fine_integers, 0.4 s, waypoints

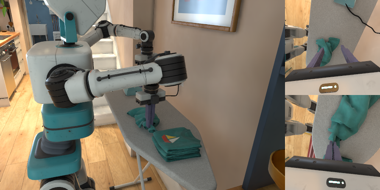R 388 -51 935, -1 -1 -100, 98 20 -1, 3. L 453 204 1048, 0 0 -100, 91 42 0, 73. Base. Camera 85 -860 1434, 29 88 -38, 95 -30 2
38843,-5094,93481,-19858,-24297,178,332,45256,20388,104807,-16874,-26480,65,7316,0,0,0

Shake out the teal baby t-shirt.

38863,-5118,93470,-19882,-24271,183,141,47028,19638,101582,-20208,-24082,46,6416,0,0,-4
